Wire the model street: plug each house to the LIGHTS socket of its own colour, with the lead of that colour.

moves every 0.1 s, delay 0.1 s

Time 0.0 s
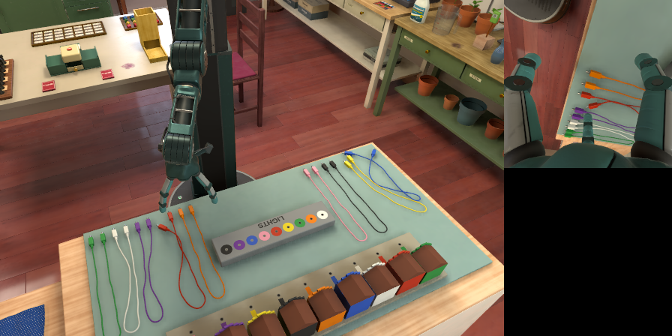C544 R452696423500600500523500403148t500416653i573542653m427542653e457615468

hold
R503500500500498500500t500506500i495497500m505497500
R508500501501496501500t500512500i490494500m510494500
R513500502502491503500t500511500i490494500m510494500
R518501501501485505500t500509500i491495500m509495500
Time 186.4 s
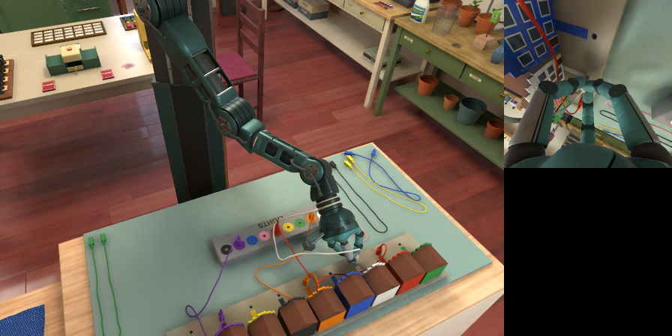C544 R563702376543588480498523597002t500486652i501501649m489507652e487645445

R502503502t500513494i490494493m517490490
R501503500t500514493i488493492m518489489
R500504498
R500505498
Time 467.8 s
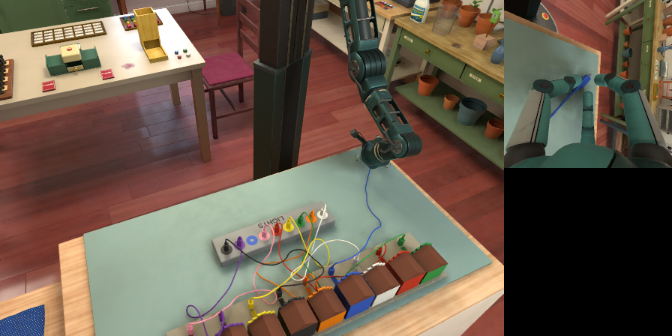C544 R602705477526564572592461501024t500480653i518510653m482510652e583631491

R501506502
hold
R500502501
hold
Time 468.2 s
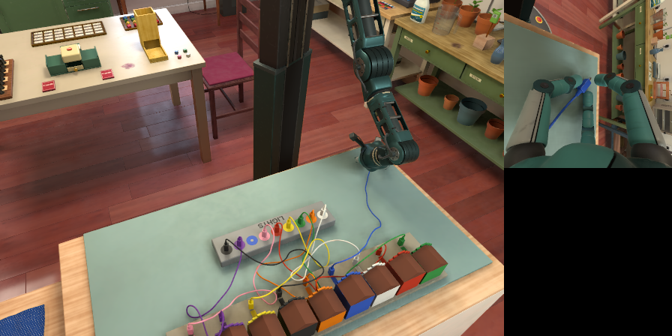C544 R603707479527560576592460499024t500481652i518510653m482510652e585627485

Rm501500500
R501502500t500498500
R501502501
Rt500502501i497498500m502499501
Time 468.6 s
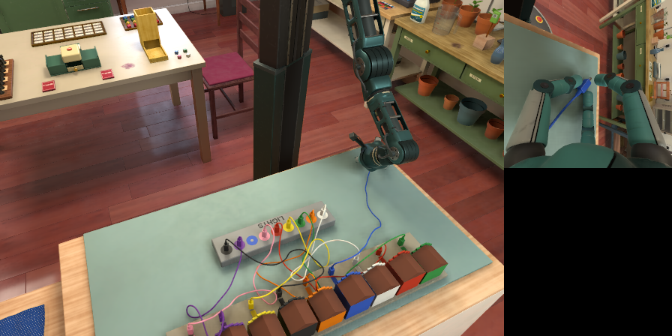C544 R603707479527560575592460499023t500481652i518510653m482510652e585627485

Rt500503501i495497500m504498501
Rt500503501m504498500
Rt500505500i495497500m505497500
Rt500505500i495497499m505497499
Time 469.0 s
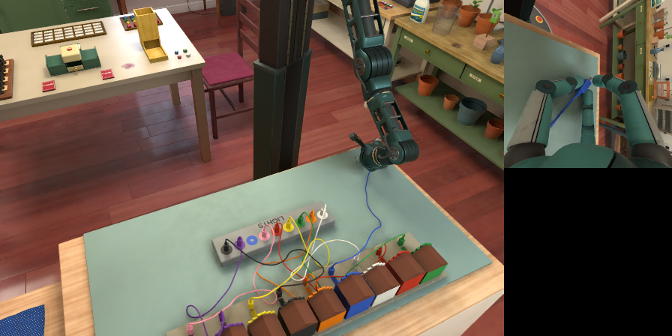C544 R603707479527560575592460499016t500483652i514508653m485509653e585627486

R500501500t500503500i495497500m501499500
Rt500499500i495497500
Ri496497500
Ri495497499
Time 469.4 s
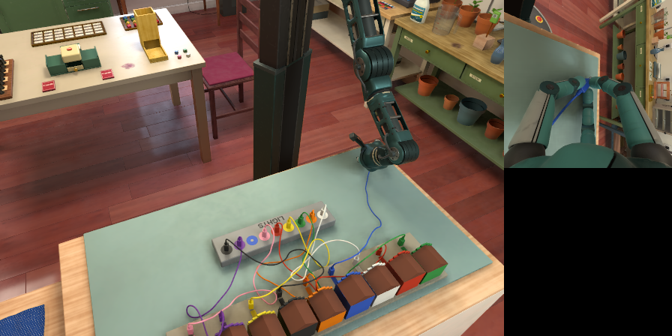C544 R603708479527560575592460499010t500486653i509505653m487508653e585627485

Rt500505498i496498497m506497497
Rt500508497i494496495m510494495
Rt500511496i492495494m513493493
R500499500t500508497i495497497m511494495
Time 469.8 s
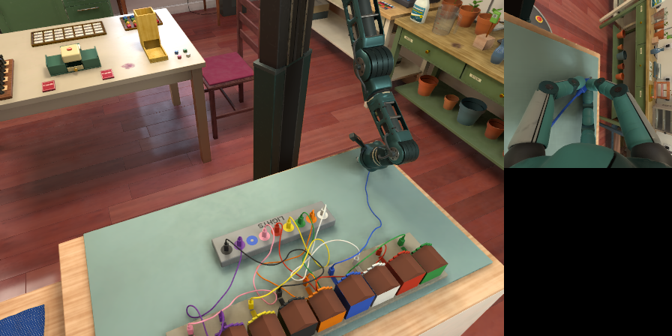C544 R603708479527560575592460499005t500486652i504502650m487507653e585627485

R500495498501499500500t500507497i498499499m509495496
R499489495
R498480489500497499500
R495473483499495498500m509494495
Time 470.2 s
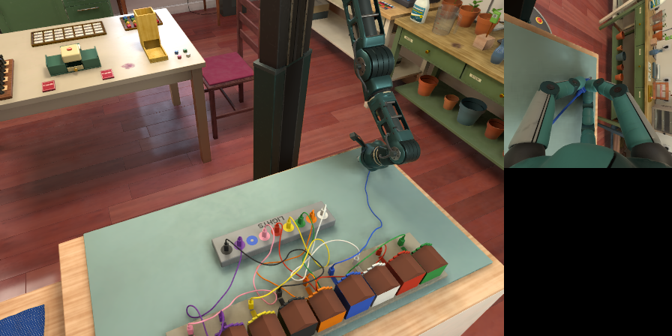C544 R603705478527559576592460499004t500487653i502501650m487507653e585627485

R490471471497494498500
R486472461495495498500
R483473456493497498500
R482474455491498498500
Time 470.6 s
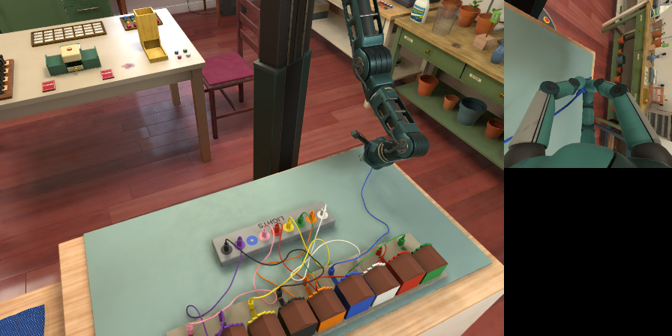C544 R599694467523562575590458508004t500487653i503501650m488507653e584625482

R481474455489500499500
R480474456488501500500
R480475457488503502500
R480475457487504503500
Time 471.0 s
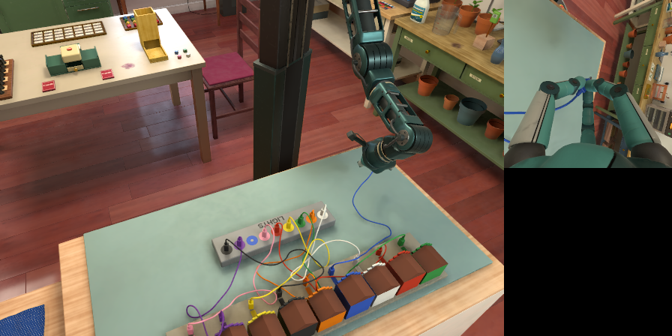C544 R591683447524572565589458515004t500487653i503501650m488507653e580618475

R479477456486504503500
R477480456486503504500i500499500m509494495
R475483456485503505500
R473486456484503506500m509493495
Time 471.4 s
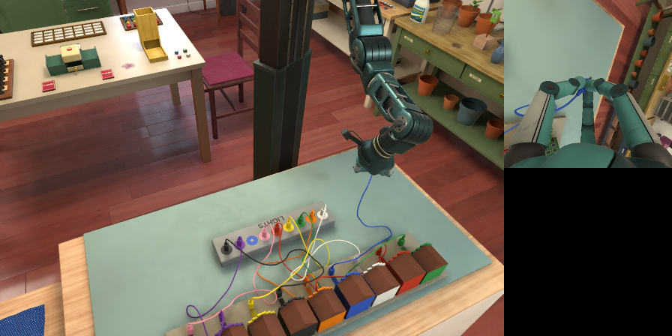C544 R582674428523584548592465518004t500487653i503502650m488507653e576611468

R470491457483503506500i499499499m509493494
R468495459482502506500m509493494
R463498464482501507500t500508496i498499499m510492494
R458498467482500507500t500509495i497498498m511492493
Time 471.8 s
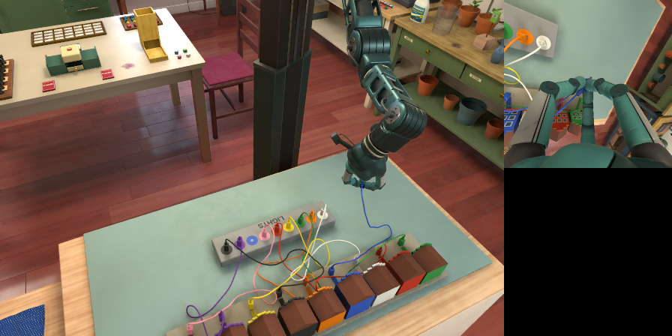C544 R572670411518594529595475520004t500487653i503502650m488507653e572604463

R455499473482499506500t500510495m512491493
R453499477483498506500m512491493
R450500480483498506500i497498498m512491493
R450500481483498506500t500508496i499499499m510492494
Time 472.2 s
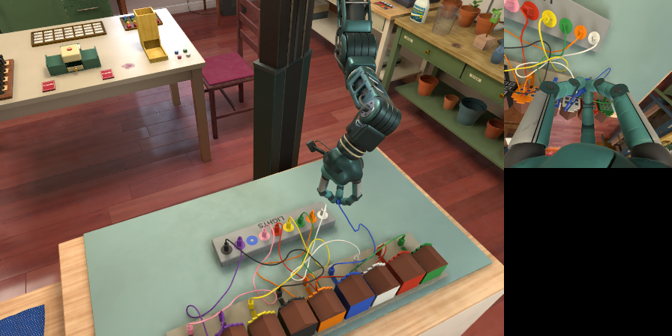C544 R551670396509600501596491526003t500487652i503501650m488507653e564608466

R449501484483498506500t500509495i498498498m511492493
R449501486483497506500i497498498m512491493
R447502489483497506500m512491493
R447503494483497506500m512491493
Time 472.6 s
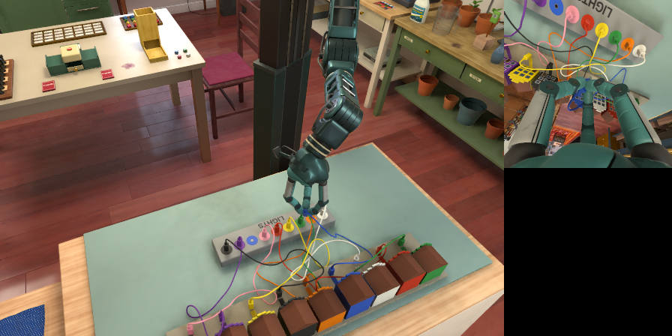C544 R529670388501597477595506530003t500487652i503502649m488507653e555615471

R448504504484496506500m512491493
R451507514484496505500i498498499m511491493
R461515518485497504500m511491493
R474522516488497504500m511491493
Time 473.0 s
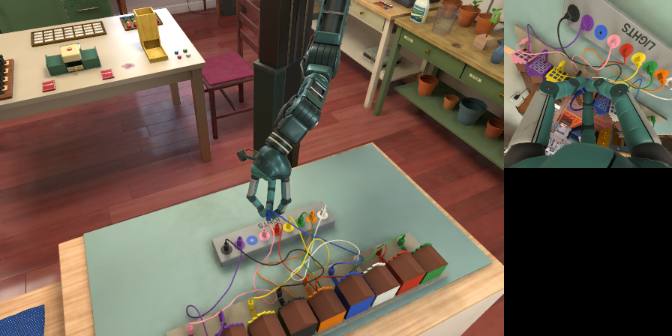C544 R507671387496589455592520532003t500487652i503501650m488507653e547624482

R487521510493498503500t500509496i499499499m510491493
R496516504497499502500t500507497i501500501m508493495
R500509500i501500501m508493495
Rm508493495
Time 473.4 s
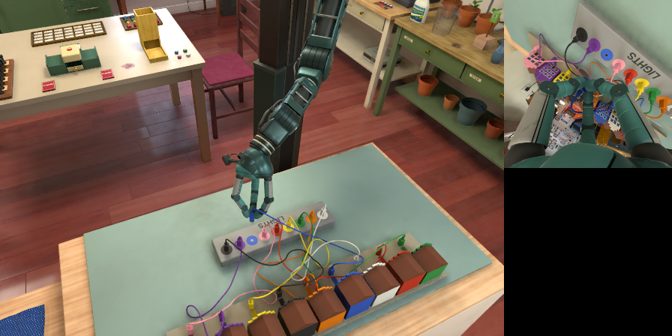C544 R500679392494583445591528532004t500487652i503502650m488507652e545629489

Rm508493495
R500499501t500508496m508493495
R500500501m508493495
R500505501m508493495e500505501
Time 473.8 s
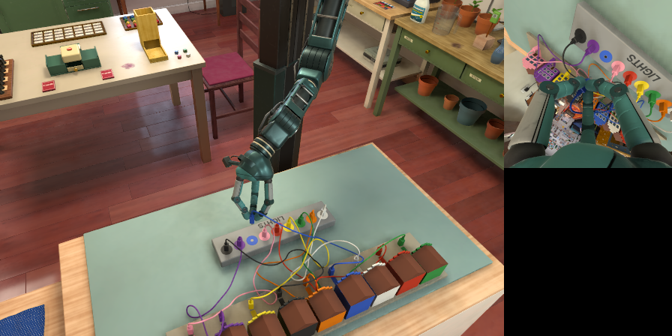C544 R500680392494583445590528532004t500487652i503502650m488507652e545629490

R500513500m508492495e500513500
R500522500m508492495e500520500
R500526499m508492495e500522500
R500526500m508492495e500522500
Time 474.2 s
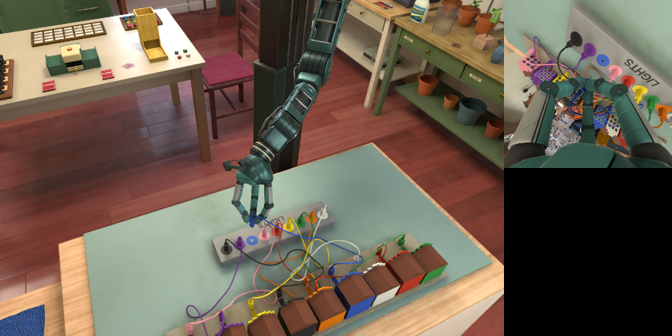C544 R500685392494583445590528532004t500487652i503502650m488507653e545634490

R500522500m508492495e500522500
R501517500m508492495e501523501
R501508500m508492495e501515501
Rm508492495
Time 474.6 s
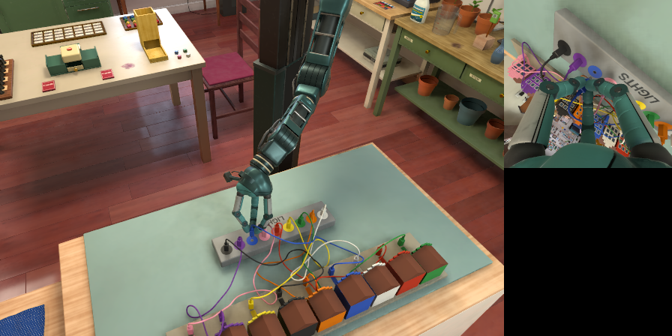C544 R500695392494583445590528532004t500487652i503502650m488507653e545644489

Rm508492495
Ri501500500m508492495
Ri501500500m508492495
Rt500509496i500499499m509491494
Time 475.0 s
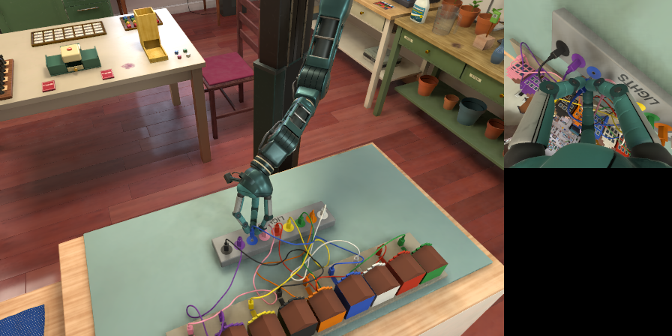C544 R500695392494583445590528532004t500487652i503502650m488507653e545645490

R500502501t500511495i496497498m512490493
R500504501501500500500i496497498m512489492
R500505502503501499500i496497498m513489492
R500505502i497497498m513489492
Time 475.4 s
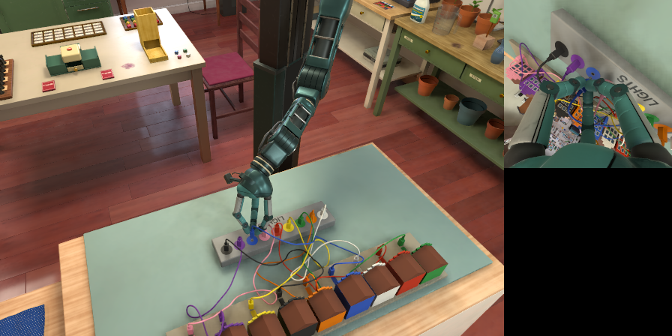C544 R500696392494583445590528532003t500487652i503501650m488507653e545645490

R500505501502500500500i497497498m513489492
R500505501i493496495m514492492
R501503500
R502503500
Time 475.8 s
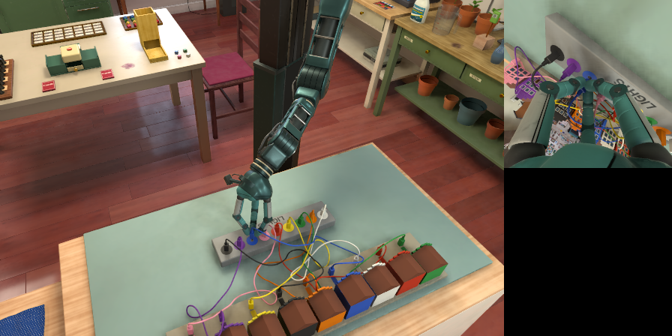C544 R500698392494585448591526533003t500487652i502501650m488507653e545644488

R500503500i492496495
R497504500t500512494i491495494m516491491
R499504500t500514493i489494492m518490489
R503503499m519489489
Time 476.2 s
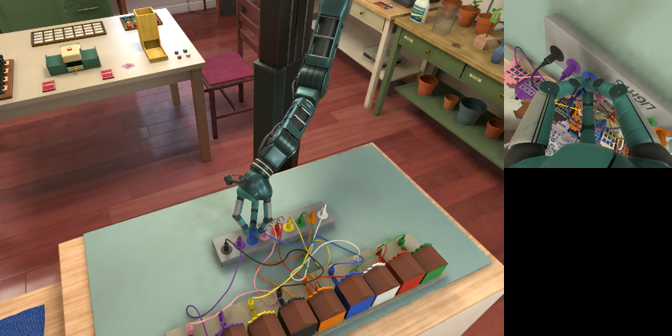C544 R499699393494585447591526533002t500487652i501501649m488507653e545644488

R502504499
R499504499
R499505499
R500506499
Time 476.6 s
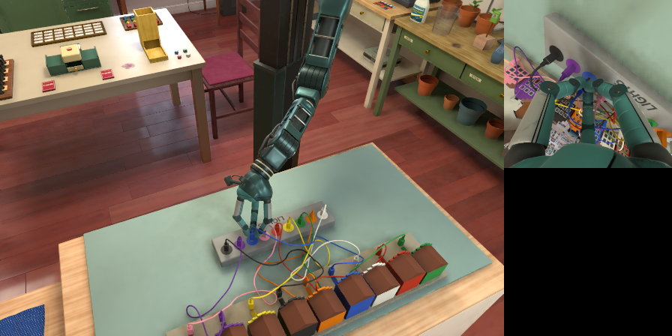C544 R500699392494585447591526533002t500487652i501501649m488507653e545643488

hold
hold
R500509500500500500500t500517491i487492490m521488486
R500511500499500500500t500520489i483490487m525486483
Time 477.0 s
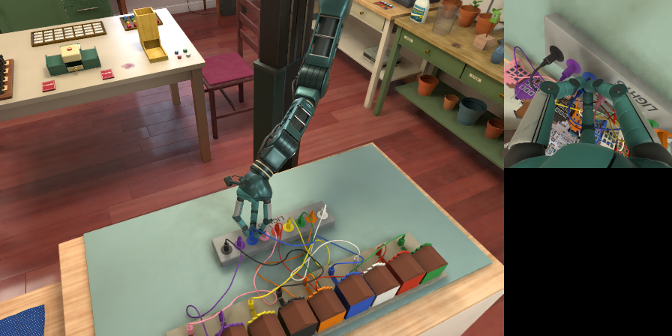C544 R500699392494585447591527533002t500487652i501501649m488507653e544643488

R501513500498500500500t500520488i483490486m525485482
R500515500498500499500
R499514498501500497500
R498513497505500495500
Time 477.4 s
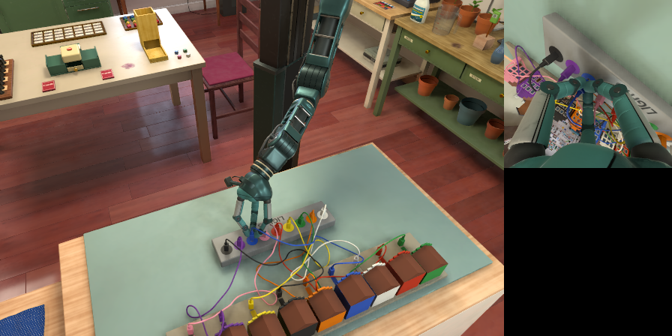C544 R500700392494582444591528532001t500488652i501500648m488507652e545644489

R499512496507500498500
R501512496507500502500
R502513497504501506500
R503514498500501506500
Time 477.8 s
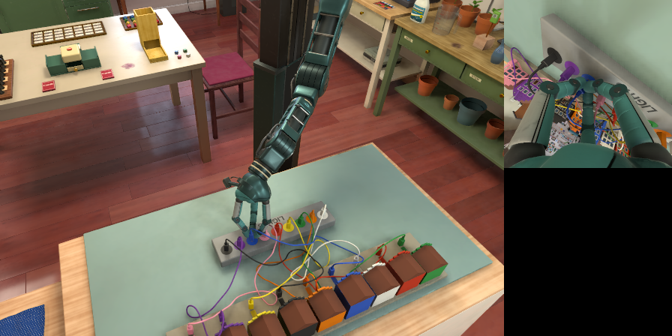C544 R499700392496585448591525533001t500488652i501500648m488507652e543641486

R502515499499500501500
R500515499500500496500
hold
hold
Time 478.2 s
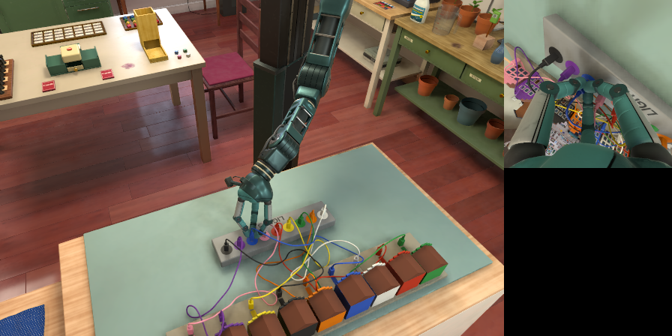C544 R500700392493584446590528532001t500488652i501500648m488507652e544643487

hold
hold
R501504499
R501498499
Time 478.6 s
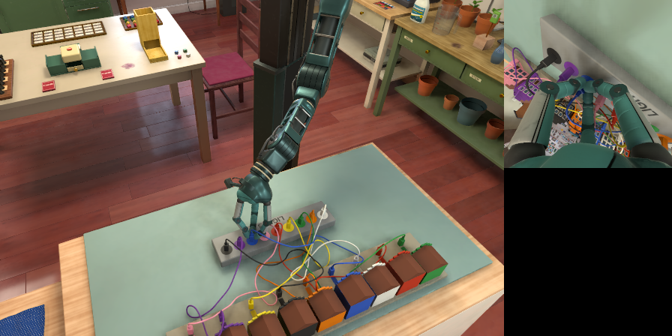C544 R500701392494584446591527532001t500488652i501500648m488507652e544643487

R500498499
hold
R501498500
hold
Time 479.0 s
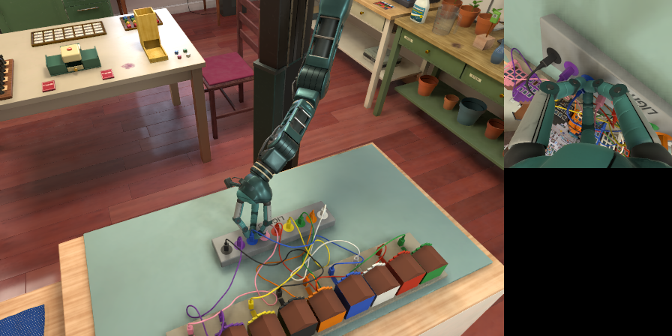C544 R500701392494585448591526533001t500488652i501500648m488507652e545643488

hold
R500499500i484491487
R500500500t500513493i491495493m518489488
Rt500502498i505503501m505497496
R500499500t500493500i516509504m495503500
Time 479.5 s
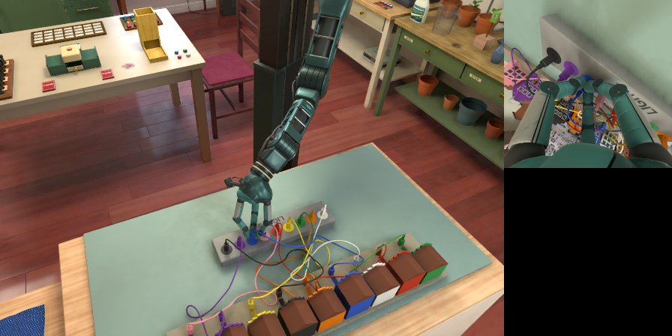C544 R500701392494585448591526532001t500487652i501500648m488507652e545643488

R500497501t500492500i518510504m494504500
R500496501t500492501i514508504m494504501
R500498501t500497501i506503502
R500498501m499501500
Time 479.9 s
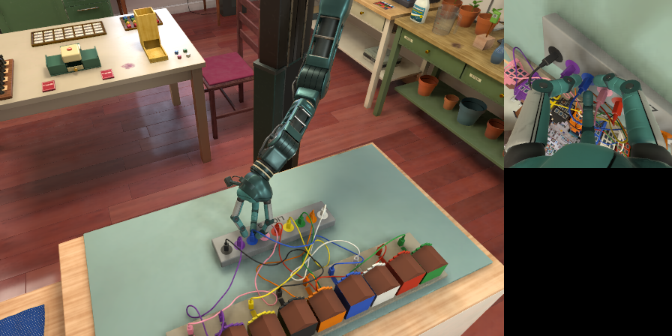C544 R500700392494585447591527532024t500479652i517510652m482510652e545644488

R500499500t500501500
hold
hold
hold
R500492503
